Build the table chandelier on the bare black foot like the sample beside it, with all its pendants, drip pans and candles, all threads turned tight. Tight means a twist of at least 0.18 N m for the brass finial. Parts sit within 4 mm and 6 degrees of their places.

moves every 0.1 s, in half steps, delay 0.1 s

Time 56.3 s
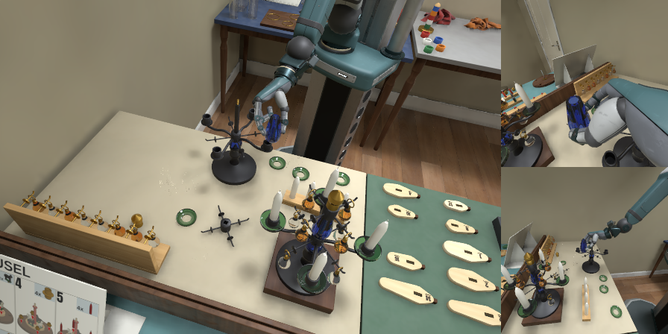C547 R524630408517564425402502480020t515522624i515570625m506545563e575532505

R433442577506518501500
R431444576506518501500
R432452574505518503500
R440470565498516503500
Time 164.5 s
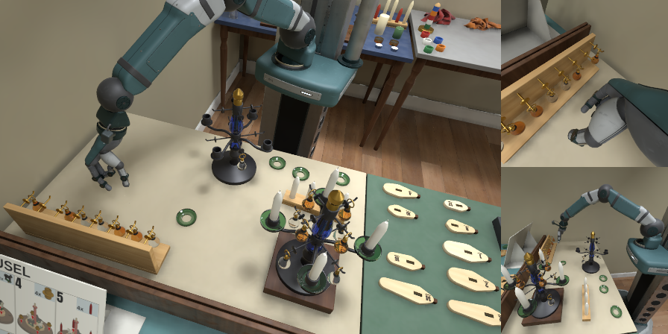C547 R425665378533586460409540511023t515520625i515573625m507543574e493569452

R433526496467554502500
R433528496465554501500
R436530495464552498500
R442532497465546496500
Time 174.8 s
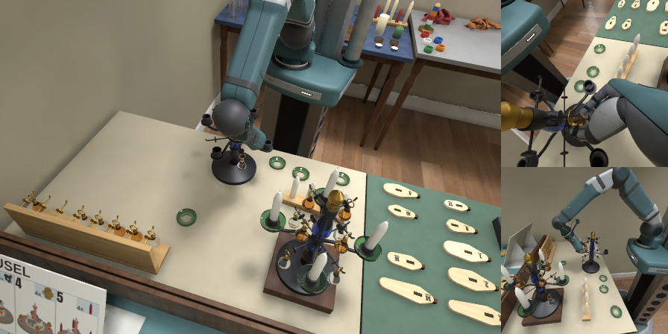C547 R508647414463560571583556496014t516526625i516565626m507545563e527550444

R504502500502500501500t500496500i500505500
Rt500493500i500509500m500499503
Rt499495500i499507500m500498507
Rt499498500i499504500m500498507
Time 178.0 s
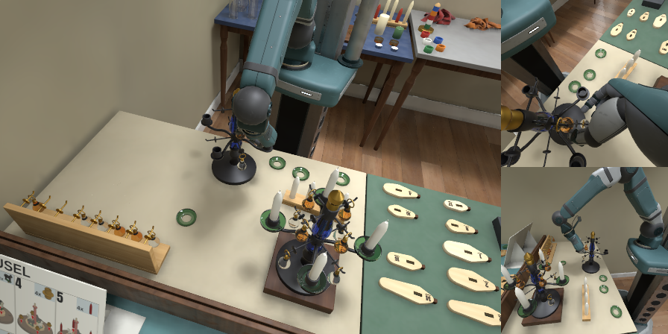C547 R510645411456568559585552503023t515520625i515574626m506543573e530547446

R486516520504504498500
R496512511
hold
R501500498
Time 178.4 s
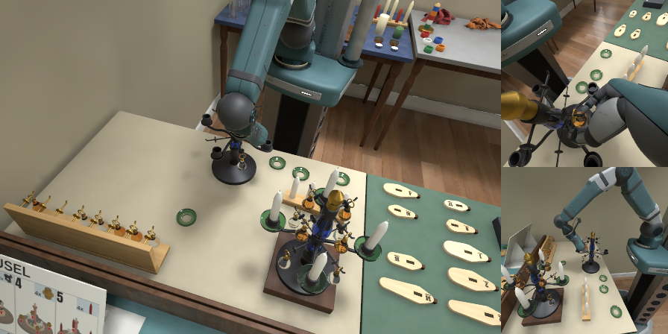C547 R508647415459566563586551503023t515520625i515574626m506543573e528548446

hold
Rt500506500i500493500
hold
Rt500506500i500492500
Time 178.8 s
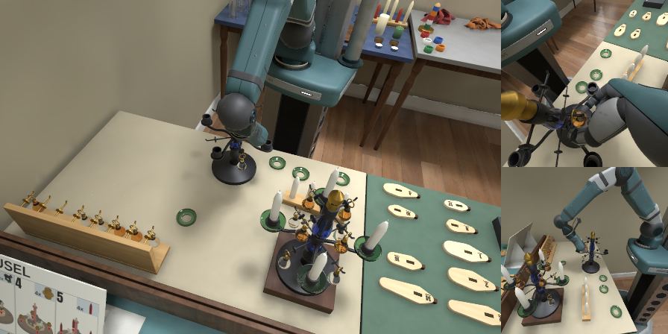C547 R508647415459566562586551503019t515523625i515571626m506543573e529548446

Rt500505500i500492500
Rt500505500i501492500m500500501
Rt500503499i501495498
Rt500508498i501492497m500500498
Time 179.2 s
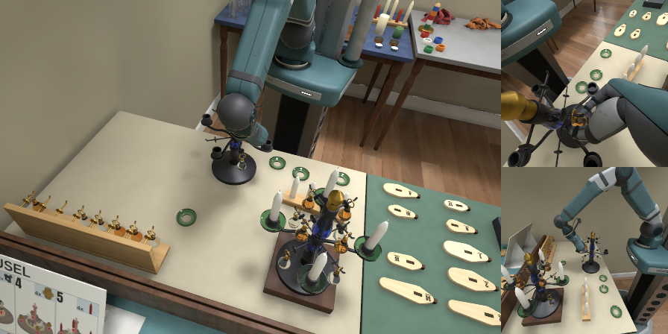C547 R508647415459566562586551503013t515526625i515565627m506543574e529548446

Rt501509497i501492497m500500497
Rt501511498i501491498
Rt501510498m500500497
Rt501509498m500500497
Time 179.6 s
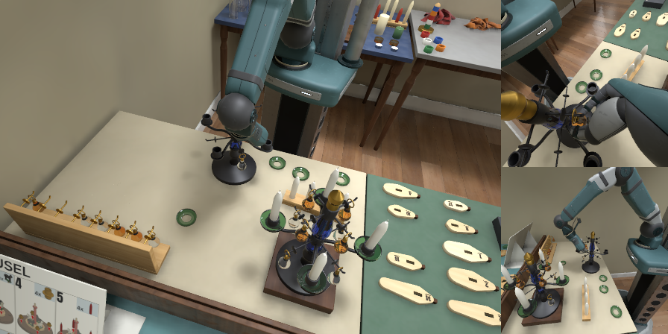C547 R508647415459566562586551503012t515527624i515565626m506543571e529548446

hold
Ri501490497m500500497
hold
Rm500500497
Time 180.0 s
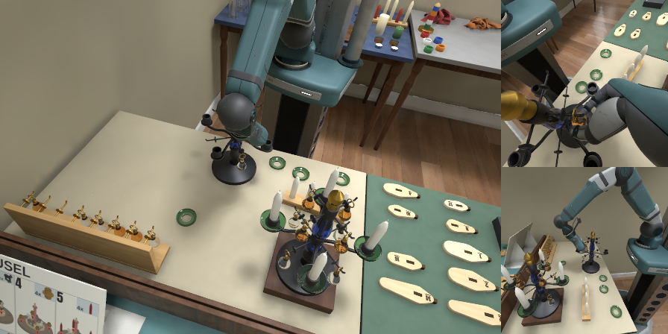C547 R508647415459566562586551503012t515527625i515564626m506543567e529548446

R502500501
Rm500500497
hold
hold
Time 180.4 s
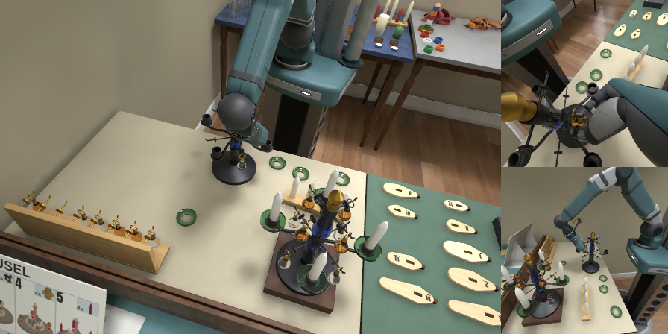C547 R508647415459566562586551503012t515527625i515564626m506543564e529548446

Rm500501499
hold
hold
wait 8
R501492498498498499500
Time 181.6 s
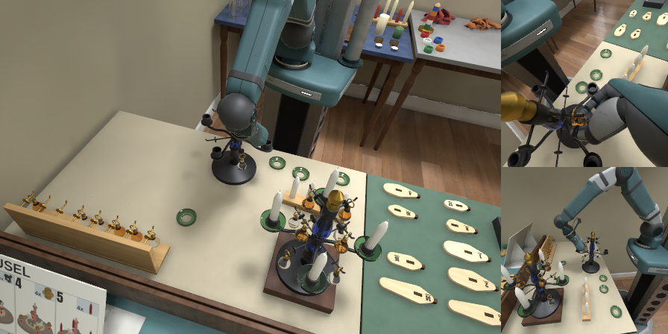C547 R508647415459566562586551503012t516527625i515564626m506544563e529548446

R503488499499496497500
R503494499499494497500
R501504498
R499508497
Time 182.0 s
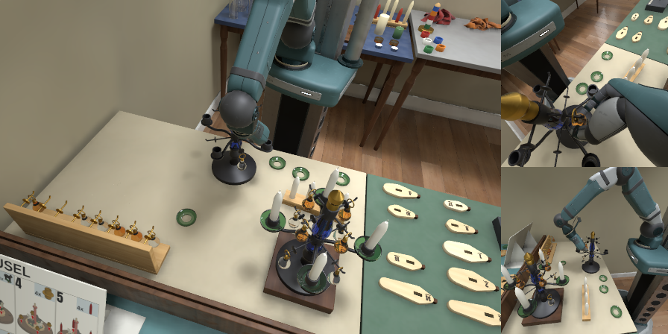C547 R509646414458567561587549505012t516527625i515564626m506544563e529547447

R500508500
hold
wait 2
Rt500505499i501495499
Rt501500500i500499500
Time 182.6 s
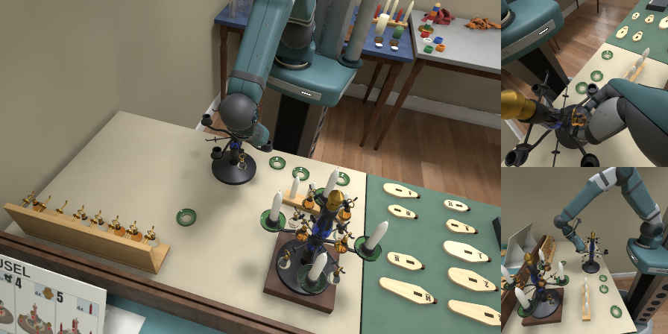C547 R509647414458567561587549505013t516527625i515564626m506544563e529548446

Rt500498500i500502500
Rt500496500i500504500
Rt500492500i500510500m500500502
Rt500494500m500499505
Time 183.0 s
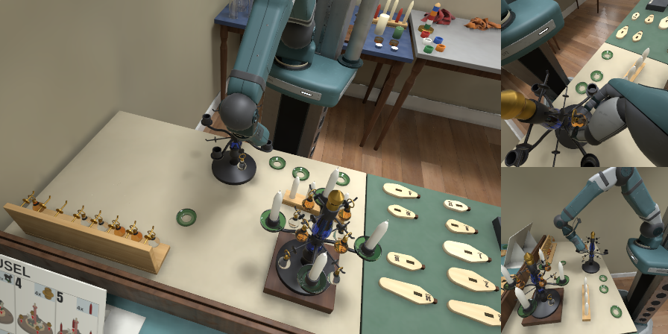C547 R509647414458567561587549505017t516523625i515567626m506544563e529548446

Rt500498500i500505500m500500506
Rm500500506
Rm500500506
hold
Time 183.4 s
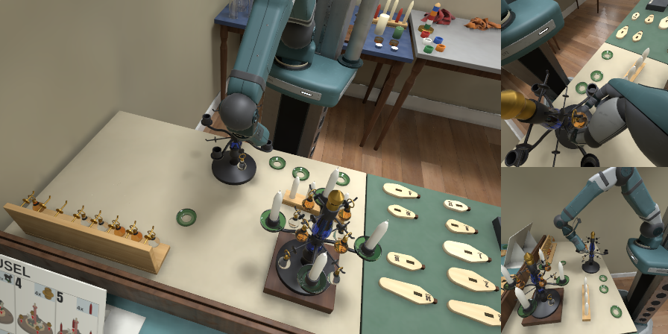C547 R509647414458567561587549505024t516520625i515574626m506544570e529548446

Ri500499500
Rm500500501
Rm500500501
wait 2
R514480480500494500500
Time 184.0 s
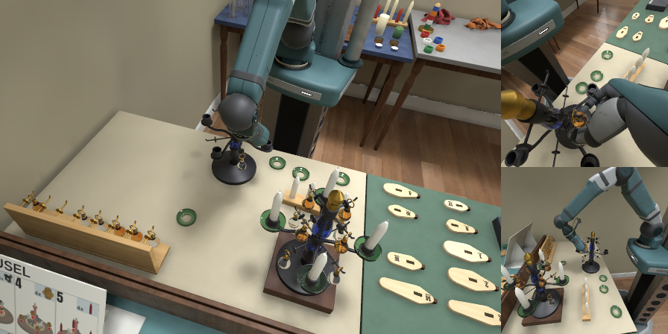C547 R509647414458567561587549505024t516520625i515574626m506543574e529548446

R522460462499494502500
R507466456496512511500
R481484461492536523500
R458500469491550527500
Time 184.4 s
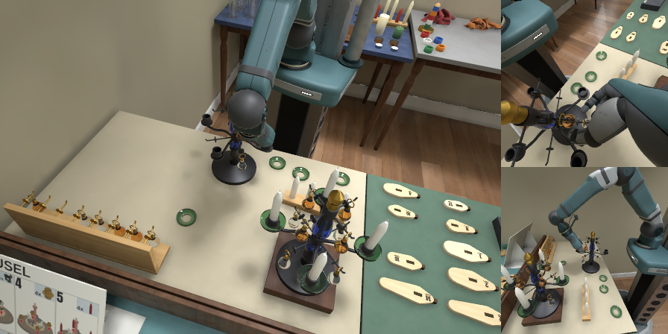C547 R509641406458565563582557496024t516520625i515574626m506543574e530548445

R450508474490554526500
R449514476490556526500
R448514475488558525500
R445514475488558525500
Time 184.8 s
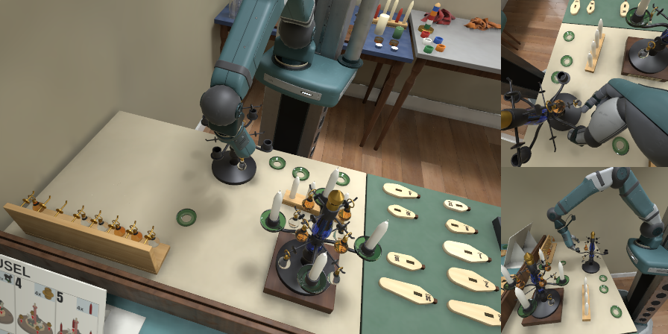C547 R499644401473563573561569462024t516520625i515574626m506543574e524551445

R444516477489558524500
R446516478488558521500
R444516477488558521500
R441516478486558520500
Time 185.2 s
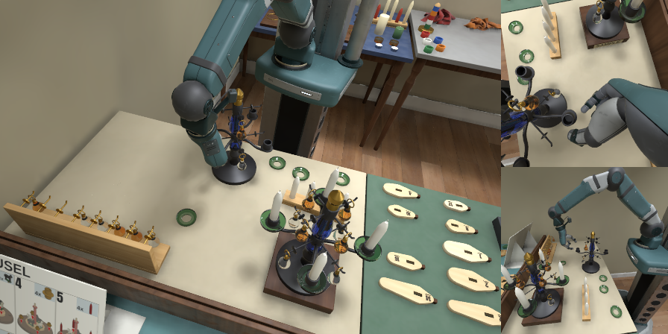C547 R488647397494566575527573437024t516520625i515574626m506543574e518553445

R440518479486558520500
R440518479486558517500
R440518479486560517500
R439518481485560514500
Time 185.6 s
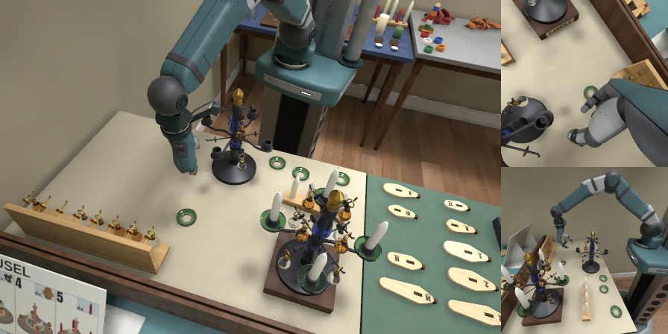C547 R476651392516574566488568427024t516520625i515574626m506543574e512555446

R438518480485560514500
R438518480483560513500
R438520483481560512500
R438520483482558511500
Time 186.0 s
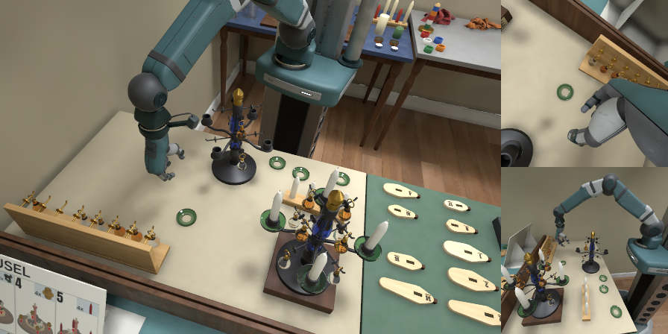C547 R464656387534582546451557434024t516520625i515574626m506543574e507558448

R436520484481558510500
R437522482479558509500
R437522485479560509500
R437522485478560506500
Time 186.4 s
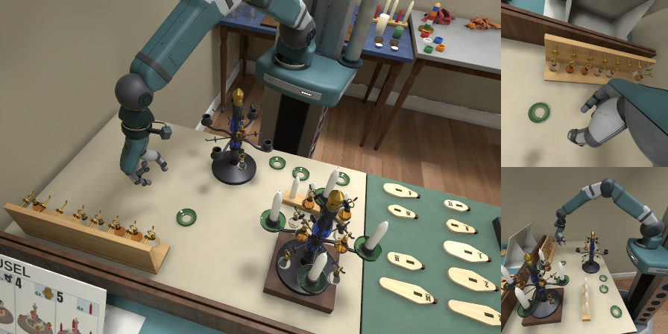C547 R451660383542589517423545454024t516520625i515574626m506543574e502561449

R435522485476558505500
R436522484475558504500
R435522485473558503500
R435524485471556502500
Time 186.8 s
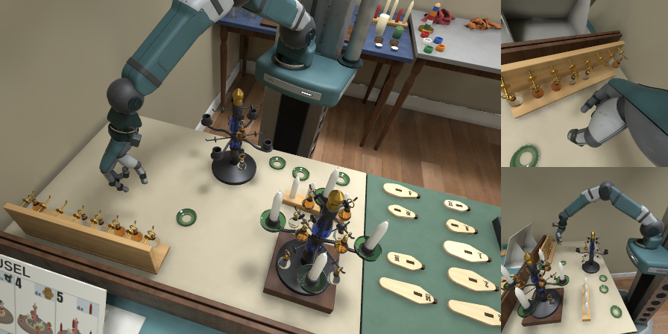C547 R437665378540590483409537484023t516520625i515574626m506543574e497565450

R435524485471556502500
R435524485470556499500
R433524484469556498500
R432524486468554495500
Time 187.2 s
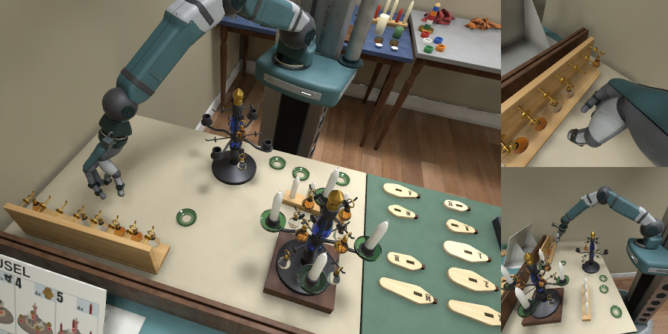C547 R421670373524581447409538517023t516520625i515574626m506543574e493572450

R435524488470550496500
R448520491474540497500
R460514493481530496500
R477506496489516498500
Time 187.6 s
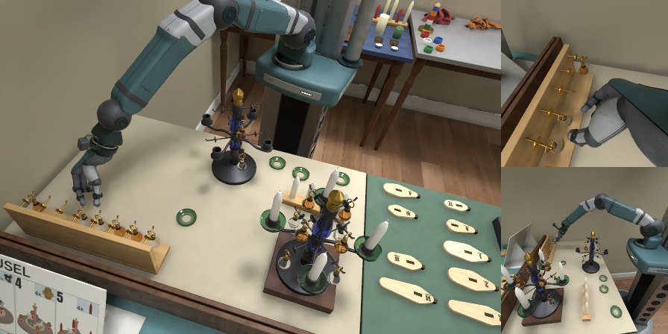C547 R411673370511572431417545532023t516520625i515574626m506543574e489579449

hold
hold
hold
hold
hold
